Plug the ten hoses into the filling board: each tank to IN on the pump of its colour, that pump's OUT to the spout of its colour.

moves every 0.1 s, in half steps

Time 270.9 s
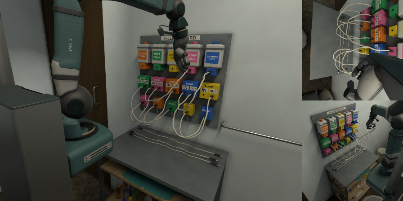C516 R537520425539580454499550587005t517532607i518562608m506543574e441459384

R526578454511536498500
R533592462511534496500
R536600467511532496500
R537602469511530496500
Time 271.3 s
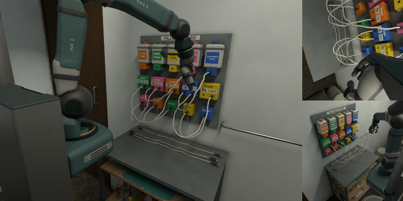C516 R542538417529583452522543587005t517532607i518562608m506544574e445459385

R537604471511530496500
R537602471511530496500
R536602473511530494500
R536604473511530494500
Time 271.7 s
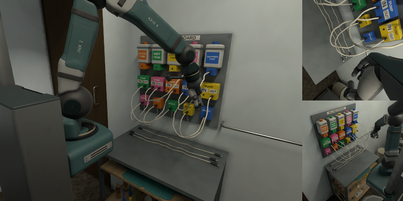C516 R550563410519586453545535582005t517532607i518562608m506544574e456461388

R536604473511530494500
R536602473511528494500
R536604475511526494500
R538604486512524492500
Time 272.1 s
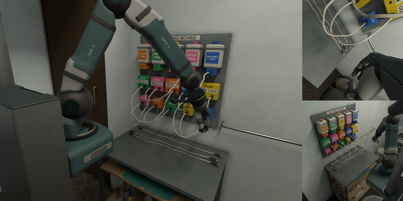C516 R557584405513590457562527574005t517532607i518562608m506544574e471466390

R539604498512520490500
R538602514510512490500
R536600532509506488500
R537596547509502488500
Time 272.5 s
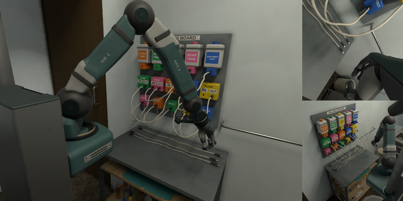C516 R565605408515592463570517570005t517532607i518562608m506544574e489477393

R535592557509500488500
R536590561509496488500
R537588565509496486500
R540584570509494488500
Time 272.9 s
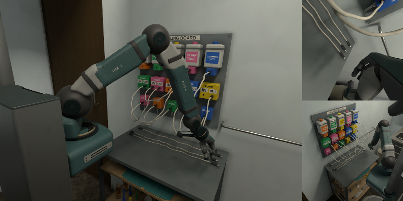C516 R573624420523592469570507571005t517532607i518562608m506544574e502492400

R542576579506492489500
R547564584506490493500
R550554591503490495500
R549544586503490495500
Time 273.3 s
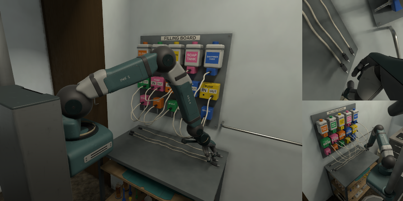C516 R584637436528592473566502575005t517532607i518562608m506544574e510509409

R543536577501490494500
R529522557501492496500
R514510532
hold
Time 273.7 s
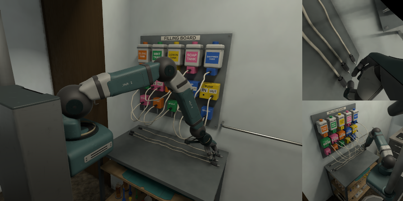C516 R589641445531592475563500578005t517532607i518562608m506544574e511518414

hold
hold
hold
hold
hold
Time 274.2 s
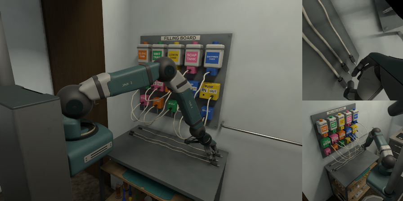C516 R589641445531592475562500578005t517532607i518562608m506544574e511518414

hold
R495526505500498500500
R490548510
R484548507
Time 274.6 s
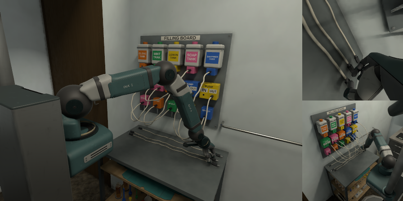C516 R588647447532592475562500579005t517532607i518562608m506544574e512522415

R485528501
R487514493
R490506490
R490504488
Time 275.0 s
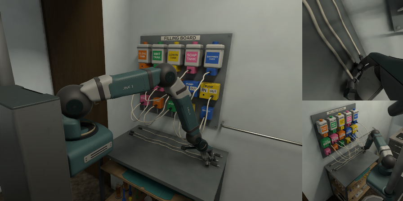C516 R585650445532592475562500579005t517532607i518562608m506544574e513524415

R490502488
R497500495
R503500503
R505504505
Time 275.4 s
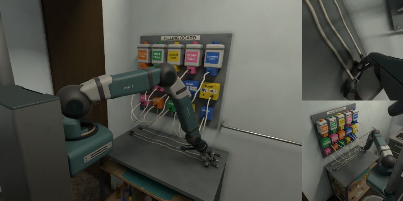C516 R585650445532592475562500579005t517532607i518562608m506544574e513524415

R503506505
hold
hold
hold
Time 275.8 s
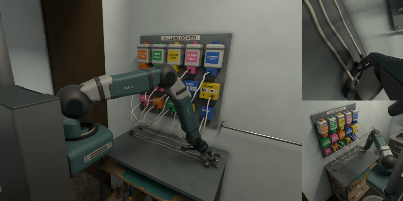C516 R585651445532592475562500579005t517532606i518561607m506544574e513525415

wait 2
Rt500504500i500496501
hold
Rt500504500i500495500
Ri500495500
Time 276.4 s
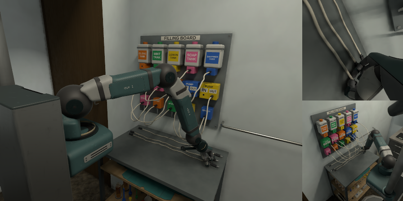C516 R585650445532592476562499579000t517536607i518558608m506544574e513525415

Rt500502500i500495500
Rt500497500i500495500
Ri501495500
Ri501495499
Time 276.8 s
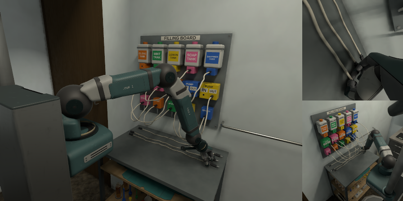C516 R585650445532592476562499579000t518534607i519554608m506544574e513525415

Ri501495499
Ri501495499
Rt500503498i500497498
Rt500510496i501492495m500500498
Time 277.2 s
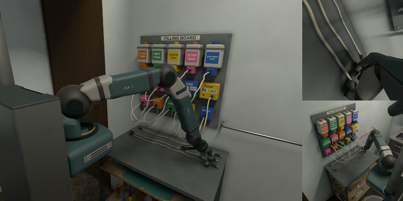C516 R585650445532592476562499579000t518533607i519551608m506544574e513525415

Rt501515492i502488491m500500497
Rt501517491i502486490m500500497
R498502498t501516491m500500497
R499492496m500500497
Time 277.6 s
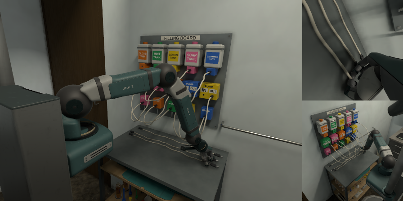C516 R585650445532592475562500579000t518536606i520551607m506544571e513525415

R499480496t501514492i502487491m500500497
R499466496t501510495i502490494m500500497
R497454495t500507497i501493496m500500497
R497440493m500500497
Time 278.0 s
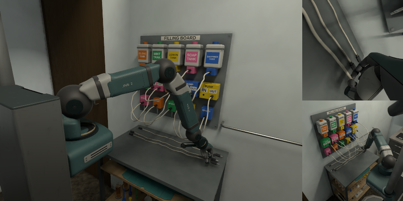C516 R584644444532591475562500579000t518535606i519551608m506544567e511519415

R497448493m500500497
R497472495t500508496m500500497
Rm500501498
R500500500500500502500t501510495i502491494
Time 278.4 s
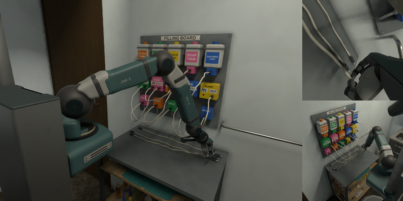C516 R584637444532591475562500578000t518535606i519551608m506544564e509513413

Rt501511494i502490493
Rt501513493i503488492
R500500498t501514492i503487491
Rt501516491i503486490
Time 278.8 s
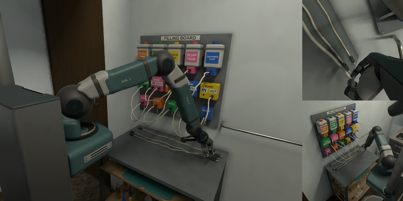C516 R584637444531592475562500578000t518535606i519551608m506545563e509513413

Ri503485490
hold
R491492484498502500500
R470478451496502501500i503485489
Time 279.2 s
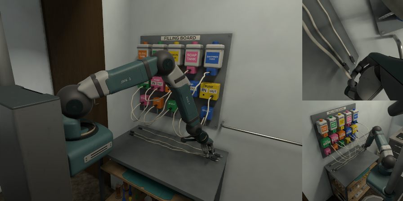C516 R583637443531592475562500578000t518536606i519551608m506545563e509512413

R450462420493504503500t501517490
R438452401491506504500
R434440396489506506500
R437424405488504508500
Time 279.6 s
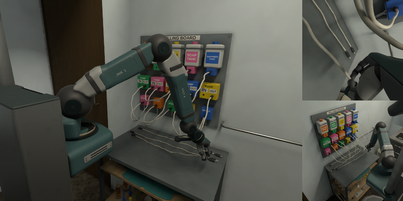C516 R571627425529591469565506576000t518536606i519551608m506545563e504497405

R445404423487502512500
R453386443486498515500
R460372459488496520500
R465368472488494520500
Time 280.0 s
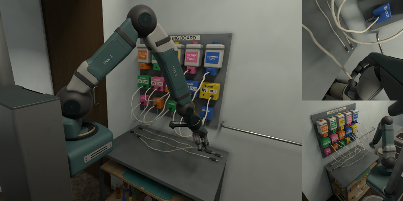C516 R560605412521590462563518576000t518536606i519551608m506545563e488477396

R468366479488492520500
R471364483488492516500
R473362494492490510500
R477360509494486501500
